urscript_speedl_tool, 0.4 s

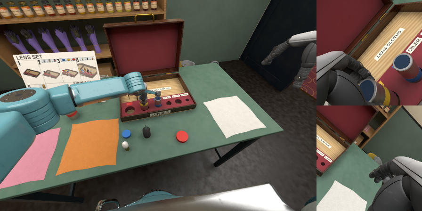R 369 213 313, 0 100 0, -14 0 99, 96, tips 15 -12 123, 21 106 124, 4 106 125. L -76 478 445, 0 100 0, 5 0 -100, 38, tips 14 -20 124, 21 -73 125, 3 -74 125. Base. Head -8 50. Camera 584, 0 77 64, 100 0 0

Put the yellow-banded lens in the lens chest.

speedl(in_tool([0.000, 0.000, 0.000, 0.00, 0.00, 0.00]), a=5) # right
rq_move(0) # right
set_thumb([0.000, 0.000, 0.000]) # right
set_index([0.000, 0.000, 0.000]) # right
set_middle([0.000, 0.000, 0.000]) # right
speedl(in_tool([0.000, 0.002, 0.024, 0.00, 0.00, 0.00]), a=5) # left
rq_move(193) # left
set_thumb([0.000, 0.000, 0.000]) # left
set_index([0.000, 0.000, 0.000]) # left
set_middle([0.000, 0.000, 0.000]) # left
set_base([0.000, 0.000, 0.000])
set_head([0.00, 0.00])
